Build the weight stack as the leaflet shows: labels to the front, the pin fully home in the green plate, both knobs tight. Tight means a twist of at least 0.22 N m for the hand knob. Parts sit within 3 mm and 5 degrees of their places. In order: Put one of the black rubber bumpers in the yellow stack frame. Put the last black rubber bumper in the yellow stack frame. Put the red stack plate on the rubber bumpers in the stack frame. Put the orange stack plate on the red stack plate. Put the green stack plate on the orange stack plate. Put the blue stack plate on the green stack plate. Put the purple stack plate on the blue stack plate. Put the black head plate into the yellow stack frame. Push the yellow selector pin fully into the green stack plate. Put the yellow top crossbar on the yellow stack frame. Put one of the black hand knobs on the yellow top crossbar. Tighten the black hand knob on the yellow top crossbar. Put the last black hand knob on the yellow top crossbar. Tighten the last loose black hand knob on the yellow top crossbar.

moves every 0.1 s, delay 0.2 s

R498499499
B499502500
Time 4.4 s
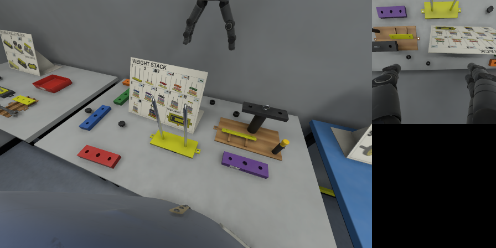C549 R521537390500600500409500542152t500408677i515590678m485590678e590453304

B495508501
B489515502
B484522503
B480530504
B476537504
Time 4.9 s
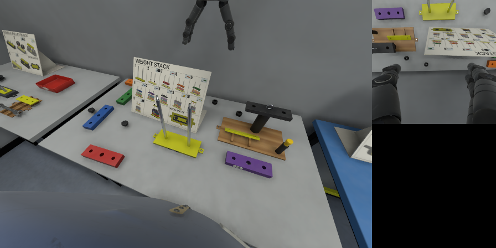C549 R520537390499600500409499542152t500408677i515590678m485590678e591453304

B472542505
B469546506
B466550506
B464553507
B462555507
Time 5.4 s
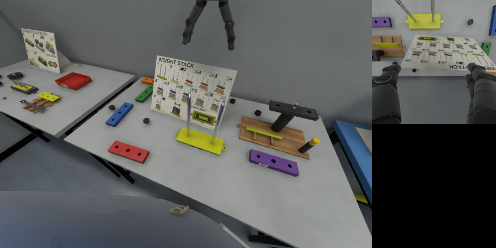C549 R520537390500600500409500542152t500408677i515590678m485590678e593453304

B462556507
B462556507
B463555507
B465552507
B467548506
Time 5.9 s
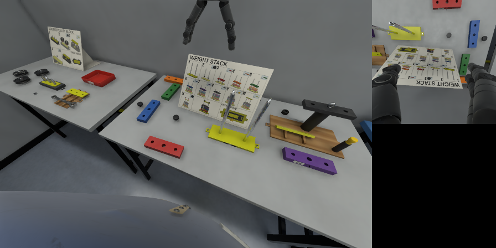C549 R521537390500600500409500542152t500408677i515590678m485590678e594453304

B470544505
R500499499 B474539505
B478533504
B483526503
B488518502
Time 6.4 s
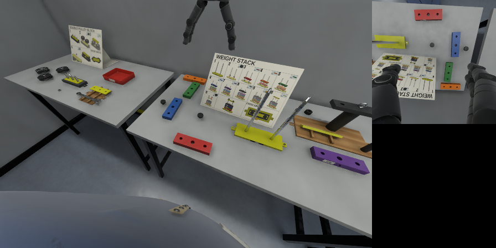C549 R521537390500600500409500542152t500408677i515590678m485590678e593453304

B492511501
hold
hold
hold
hold
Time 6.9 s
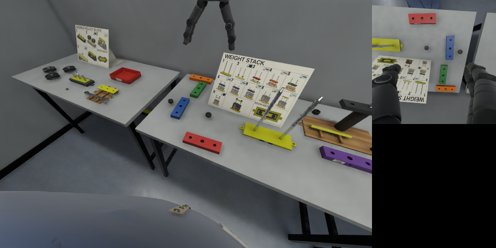C549 R521537390500600500409500542152t500408677i515590678m485590678e591453304

hold
hold
hold
hold
hold
hold
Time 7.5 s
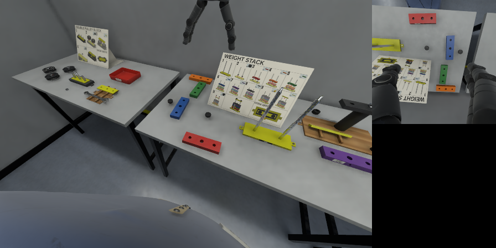C549 R521537390500600500409500542152t500408677i515590678m485590678e590453304

hold
Re501500503
Re502499504
Re503498505
Re503498505
R498500499e504497505
Re504497505
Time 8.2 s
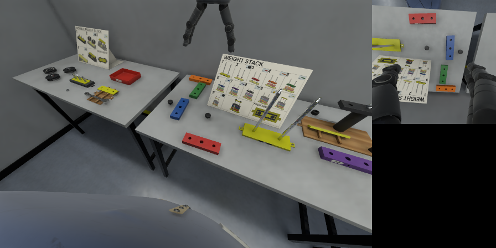C549 R521539390500600500409500542152t500408677i515590678m485590678e591454304

Re504497505
Re504496506
Re505495506
Re505495507
Re505495507
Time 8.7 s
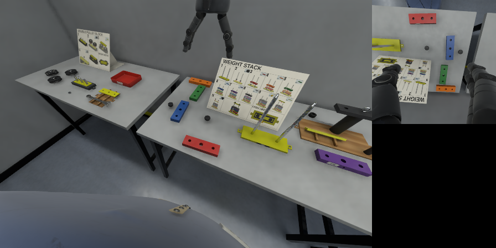C549 R521544390500600500409500542152t500408677i515590678m485590678e593457306

Re506494507
Re506494508
R499500499e506493508
Re505493508
Re505493508
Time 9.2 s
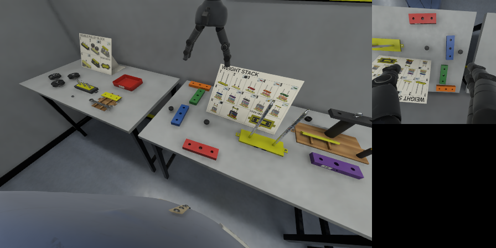C549 R521553390500600500409500542152t500408677i515590678m485590678e596461309

Re505493508
Re505493508
Re505493508
Re504493508
Re504493508
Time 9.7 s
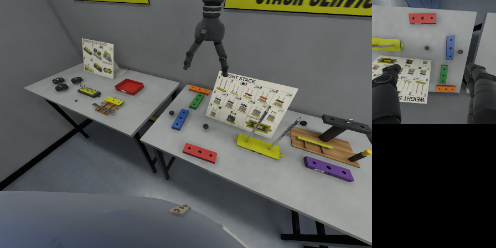C549 R521564390500600500409500542152t500408677i515590678m485590678e599467313

Re504493508
Re504493508
Re504493508
Re503493508
Re503494508
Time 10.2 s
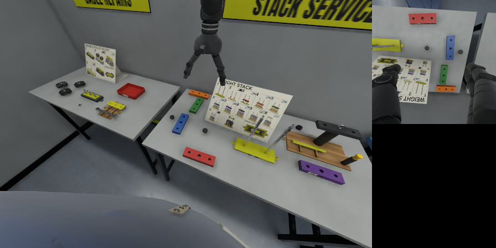C549 R521575390500600500409500542152t500408677i515590678m485590678e601472316

Re503494508
Re503493508
Re503493508
Re502493508
Re502493507
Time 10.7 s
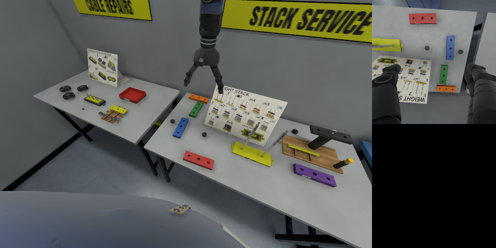C549 R521586390500600500409500542152t500408677i515590678m485590678e603479320

Re502493507
Re502493507
Re501493507
Re501494507
Re501495507
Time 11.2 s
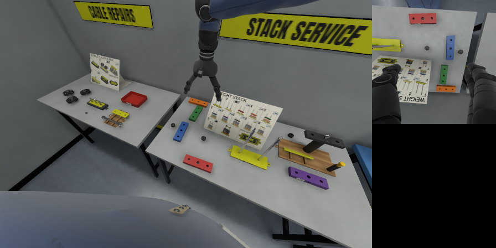C549 R521597390500600500409500542152t500408677i515590678m485590678e604485323

Re501494507
Re501494507
Re501494507
Re501494507
Re500493507
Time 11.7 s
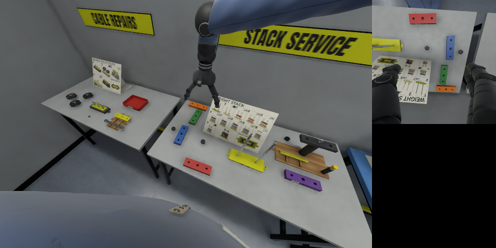C549 R521608389500600500409500542152t500408677i515590678m485590678e605491326

Re500494506
Re500495505
Re500496505
Re500497505
Re500498504
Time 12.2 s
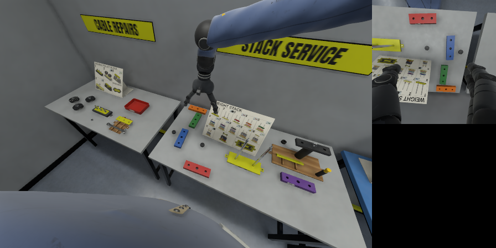C549 R520619389500600500409500542152t500408677i515590678m485590678e605498329

Re500498503
Re500498503
R499498499e500498503
R499498499e500499503
hold
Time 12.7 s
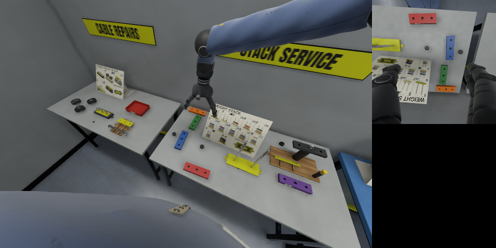C549 R520626389499600500409499542152t500408677i515590678m485590678e605502331

Re499501502
hold
Re499500502
hold
hold
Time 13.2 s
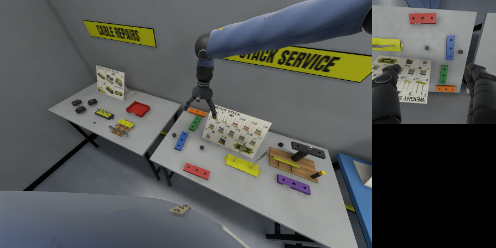C549 R520628389499600500409499542152t500408677i515590678m485590678e605503331

hold
hold
R508500499t500506500i500494500m500494500
R519503499t500512500i500488500m500488500
R531502499500501500500t500511500i500489500m500489500
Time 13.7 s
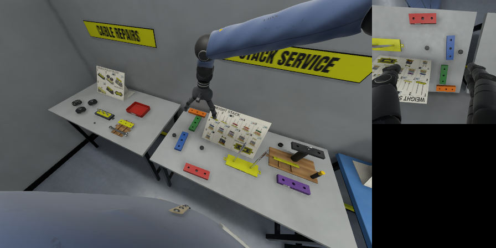C549 R521629389499600500409499542152t500408677i515590678m485590678e605504332

R541500500500502500500t500509499i500490499m500490499
R549499503500502500500t500507499i500489499m500489499e531500484
R552499506500503499500t500506500i500489500m500489500e529499483
R551499509500503499500t500506500i500488500m500488500e527501484
R550501511500503500500t500507500i500487500m500487500e525503485
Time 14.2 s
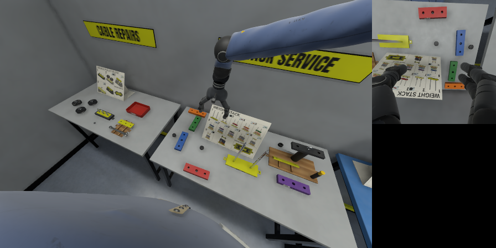C549 R543631391499600500411499545123t500425676i515571678m485571678e619504325

R550502512501503500500t500508500i500488500m500488500
R549504513501503499500t500508500i500488500m500488500
R550506513501503499500t500509500i500488500m500488500
R549507514501503499500t500509500i500488500m500488500e516507491
R549509514501503499500t500510500i500488500m500488500
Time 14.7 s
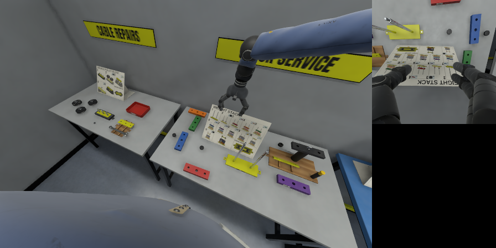C549 R572632398499600501413499550094t500436677i515553678m485553678e633505317

R548509514501503499500t500510500i500495500m500495500
R548512514501503499500t500510500i500495500m500495500
R548513514501503499500t500511500e509514498
R548514513501504499500t500501500i500499500m500499500e507514499
R547515513501504500500t500505499i500494499m500494499e507517500
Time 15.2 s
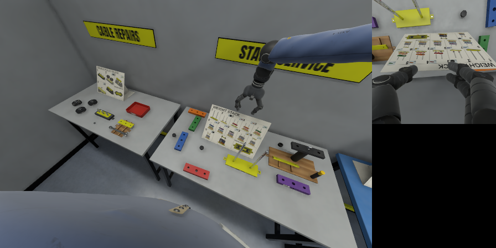C549 R600639407500600502416499555067t500451677i515540678m485540678e641511312

R546517511501503500500t500504500i500499500m500499500e507520501
R547518510501503499500t500505500e506520501
R547519509502503499500t500502500i500500501m500500501e508528502
R546521508501504499500t500507499i500495499m500495499e510535500
R545523505501504499500t500502500i500501500m500501500e506531502
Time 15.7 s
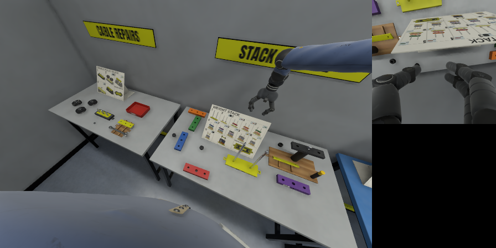C549 R627649414499600502420498560057t500458677i515538678m485538678e645519311

R545525503501503499500
R544525501501503499500
R543526498501504499500e505537501
R543528493501504499500e507539498
R541530489500504499500e504534500
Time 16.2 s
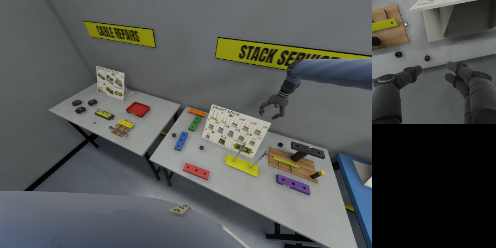C549 R653663417499600503424498565055t500460676i515538678m485538678e649534311

R538531485500504499500e503530499
R535531482500504499500e504527497
R533532476500504499500e507526493
R529531472500504499500
R526530468500504499500
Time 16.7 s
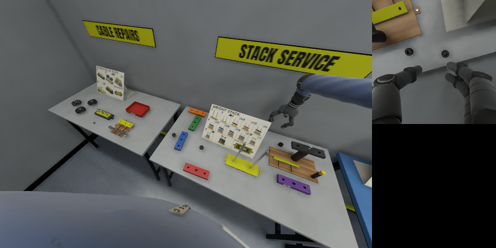C549 R676680409500600502430498571055t500460676i515538678m485538678e653548308

R520533463499503500500
R514528465499502500500e515528479
R509525469499502500500e512526481
R504520478e505519490
R501512488500501499500e500512498
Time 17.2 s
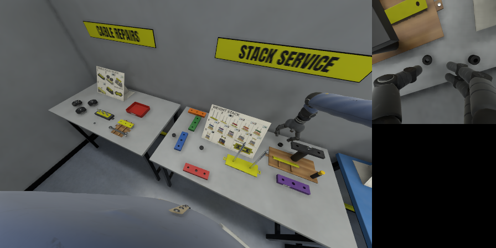C549 R689699392500600500434500575056t500460676i515538678m485538678e663560297

R498506495
hold
hold
hold
R499498498
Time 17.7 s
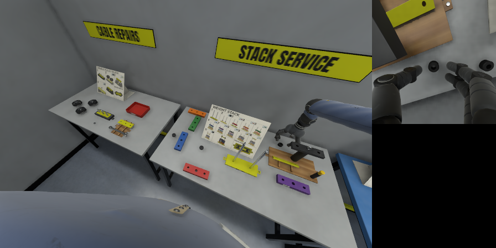C549 R690705387500600500435500576056t500460676i515538678m485538678e666565293

hold
hold
hold
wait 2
R497497499
R497496499
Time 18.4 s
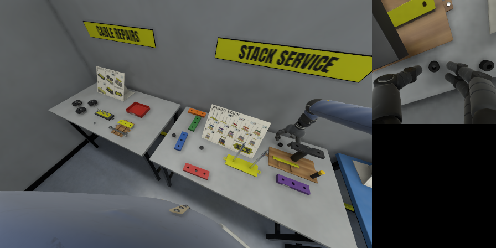C549 R690705387500600500435500576056t500460676i515538678m485538678e666565293

hold
R498498499
hold
Rt500501500i500499500m500499500
R500502500t500509500i500491500m500491500
R503509501t500512500i500488500m500488500
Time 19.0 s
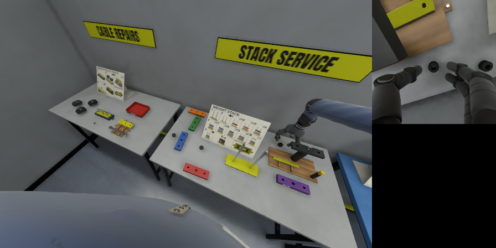C549 R689705387500600500435500576056t500460676i515538678m485538678e666564293

R504515501t500512500i500488500m500488500
R504519501500500500500t500512500i500488500m500488500
R501518500t500502499i500498499m500498499
R499513499t500505499i500495499m500495499
R499507499t500501500i500499500m500499500
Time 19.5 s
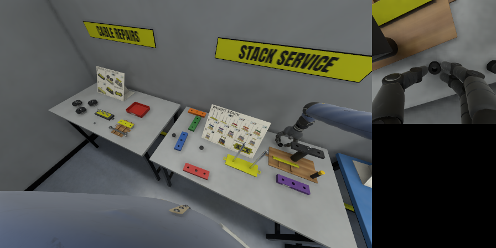C549 R691713388500600500435500576024t500476676i515523678m485523678e663570296

Rt500505500i500496500m500496500
R498499499500500500500t500506498i500495499m500495499
Rt500507498m500494499
Rt500508497i500494498m500493498
Ri500493498m500493498
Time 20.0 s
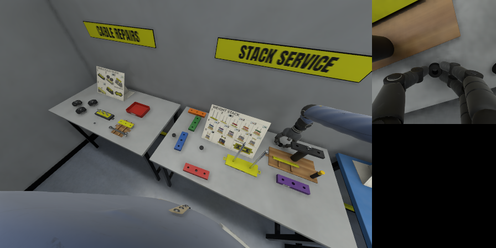C549 R692716388500600500435500576022t500477676i515522678m485523678e662573297

Rt500508497
Ri500494498
hold
R498493499
R498484499
R497474500500499500500t500507498i500495499m500494498
R494467499500497500500t500506499i500496499m500495499e504481499
R490459499500494500500e505472497
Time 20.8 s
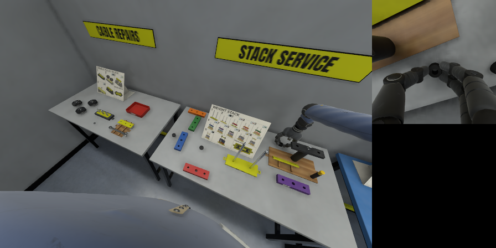C549 R692713388500600500435500576022t500477676i515521678m485522678e663571295

R484453499500491501500t500506498
R481450497500490501500
R478450494500489501500t500507497i500495498m500494498
R476452490499489501500t500508497i500494498m500493498
R473454487499490501500e505470490
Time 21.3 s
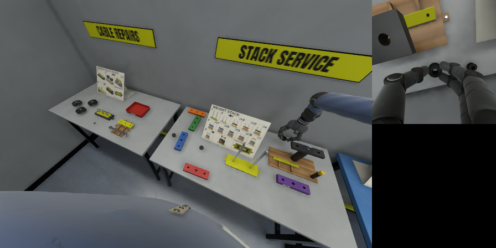C549 R685691387500600501426499567022t500477676i515522678m485522678e669554289

R471456485499491500500e505470488
R469457483499492500500e506474485
R467460480499493501500e506477484
R465463478499493501500
R464466476499493501500
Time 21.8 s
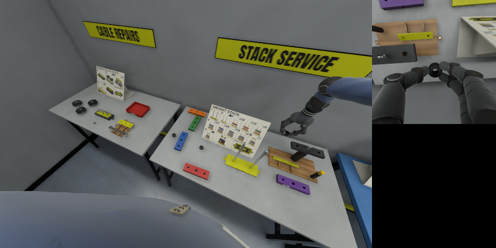C549 R671666380500600501415499552022t500478676i515522678m485522678e675535279

R463468476499493501500
R462470475499494500500e503483486
R460472474499495500500e501482489
R459474472498495501500
R458476472498495501500
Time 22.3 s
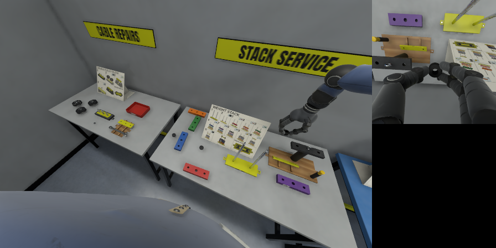C549 R652648367500600502408499540022t500478676i515522678m485522678e679523268

R458479471499495501500
R457482470499495501500e500491493
R457486471498495500500
R458490472498496500500
R464496476499497501500
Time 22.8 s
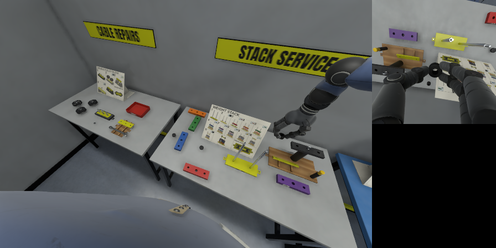C549 R630636351500600502405500531022t500478676i515522678m485522678e680516261

R473502481499498501500
R484507488e500503502
R492511495499499501500t500507498m500494498
R496508499t500505499i500495499m500495499
R498503499
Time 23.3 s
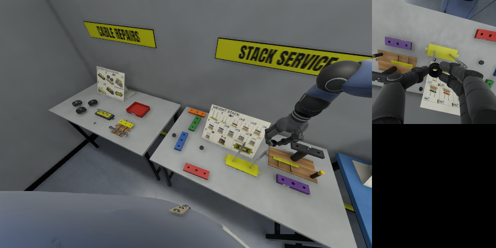C549 R614635340501600501404501526022t500478676i515522678m485522678e679515262

Rm500495498
Rt500506498i500496499
hold
hold
hold
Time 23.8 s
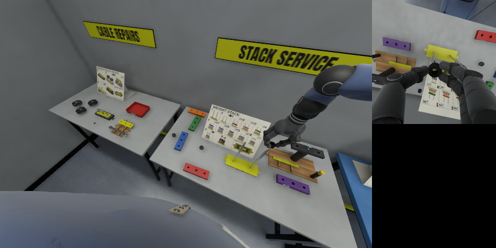C549 R613638339500600500403500526022t500477677i515521678m485522678e679516263

hold
R499506500
R500513499
R501517499
R501517500
R500515499
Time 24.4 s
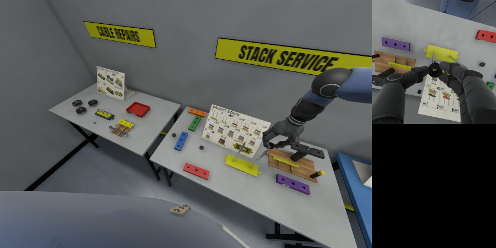C549 R614641339500600500403500526022t500477677i515521678m485522678e680518263

R499511499
R498509499
R498508499e499505503
R498508499
R498508500
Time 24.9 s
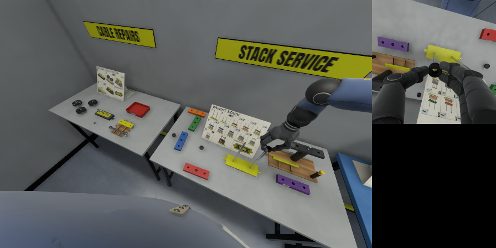C549 R615650339500600500403500526022t500477677i515521678m485522678e680523265

R499508499
R499506499
R499503499
R498500500
hold
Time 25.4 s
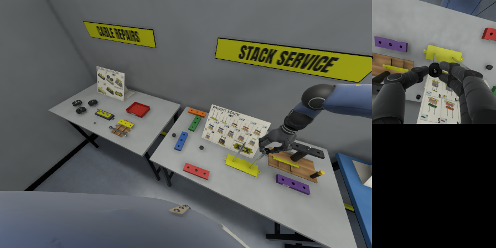C549 R615655339500600500403500526022t500477677i515521678m485522678e680526266

hold
R499505499505500499500
R499511497511500498500
R498516496515500498500t500506498i500495498m500496499
R498518496517500499500
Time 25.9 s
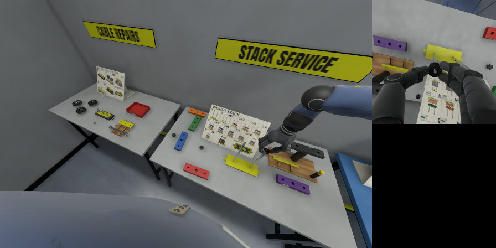C549 R615656339500600503403500526022t500477677i515521678m485522678e681527265

R498519496518500499500t500507498i500494498m500495499e515527464
R498520496518500498500t500508497m500494498e514528463
R498524497517500498500e513535463
R498529497515500499500t500508497i500494498e512537464
R499537498509500499500m500493498
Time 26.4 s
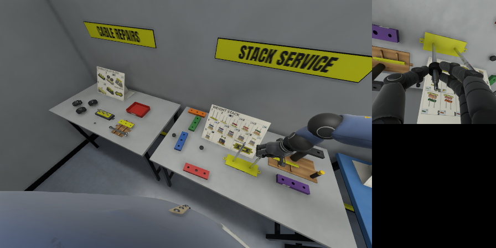C549 R614666339503595532403495525022t500477676i515521677m485522678e688539250

R499545499i500494499
R498549499
R498548499e500533497
R499545499e498528500
R499541499e499527498
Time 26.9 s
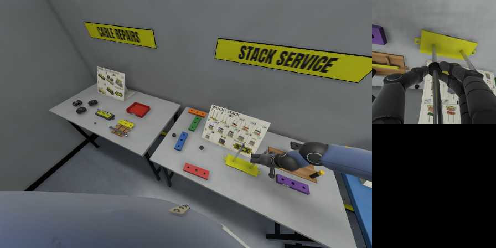C549 R614689339505590544403493525022t500478676i515521677m485523678e690558244

R499532499t500507498i500494498m500493498e499527493
R499524499501499500500t500508497e499528487
R499516499
R499511499m500492497
R499506499t500508498
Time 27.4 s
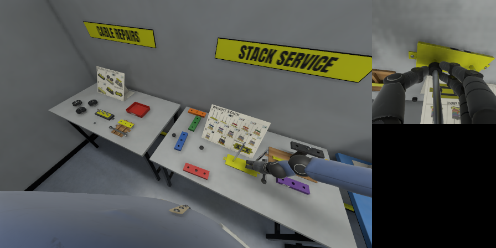C549 R614709338505589545403493524022t500478676i515521677m485523679e689573244

hold
hold
R499499499t500504499i500497500m500496499
R499497499t500500499i500499500m500499500
R499490499t500498500i500501500m500501500
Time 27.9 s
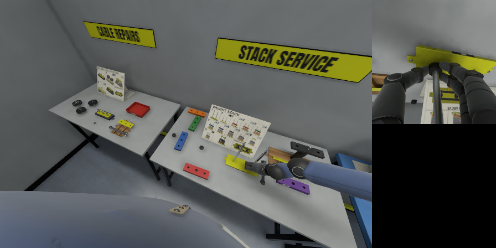C549 R615712338505589545403493524022t500478676i515521677m485523678e688575243

R499481497t500497500i500503500m500502500
R499476482t500496500i500504500m500504499
R499475466t500492500i500509500m500507499e509487464
R501474455t500486500i500514500m500513499e509484454
R503473453499500501500
